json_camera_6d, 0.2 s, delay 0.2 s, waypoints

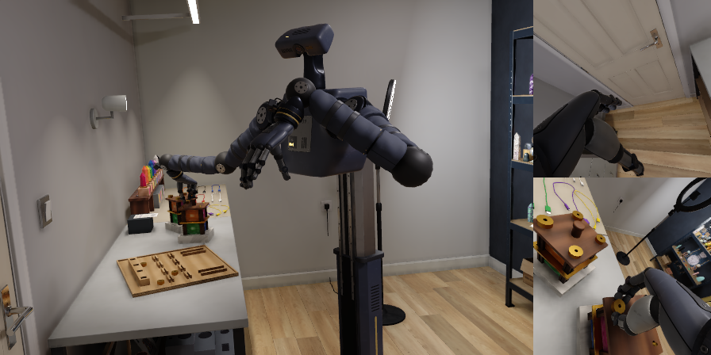R -368 104 2313, 7 98 17, 63 -18 76, 20, tips 14 29 124, 24 64 125, 6 64 125, -10 43 56, -22 42 51. L -2 4 1178, 6 99 16, 84 -14 52, 96, tips 15 12 123, 21 -106 124, 4 -106 125, -13 -107 122, -28 -104 102. Base. Camera 625, -6 -99 -16
{"right": {"position": [-0.368, 0.104, 2.313], "rotation": [-0.773, -0.054, 0.632, 0.630, -0.178, 0.756], "gripper": 0.020, "thumb": [0.014, 0.029, 0.124], "index": [0.024, 0.064, 0.125], "middle": [0.006, 0.064, 0.125], "ring": [-0.010, 0.043, 0.056], "little": [-0.022, 0.042, 0.051]}, "left": {"position": [-0.002, 0.004, 1.178], "rotation": [-0.538, -0.099, 0.837, 0.841, -0.139, 0.524], "gripper": 0.096, "thumb": [0.015, 0.012, 0.123], "index": [0.021, -0.106, 0.124], "middle": [0.004, -0.106, 0.125], "ring": [-0.013, -0.107, 0.122], "little": [-0.028, -0.104, 0.102]}, "base": [0.000, 0.000, 0.000]}

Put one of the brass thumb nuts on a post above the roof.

{"right": {"position": [-0.367, 0.104, 2.314], "rotation": [-0.872, -0.029, 0.488, 0.485, -0.177, 0.856], "gripper": 0.028, "thumb": [0.014, 0.026, 0.124], "index": [0.024, 0.068, 0.125], "middle": [0.006, 0.068, 0.125], "ring": [-0.010, 0.042, 0.058], "little": [-0.021, 0.041, 0.052]}, "left": {"position": [-0.002, 0.004, 1.177], "rotation": [-0.538, -0.099, 0.837, 0.841, -0.139, 0.524], "gripper": 0.096, "thumb": [0.015, 0.012, 0.123], "index": [0.021, -0.106, 0.124], "middle": [0.004, -0.106, 0.125], "ring": [-0.013, -0.107, 0.122], "little": [-0.028, -0.104, 0.102]}, "base": [0.000, 0.000, -0.001]}
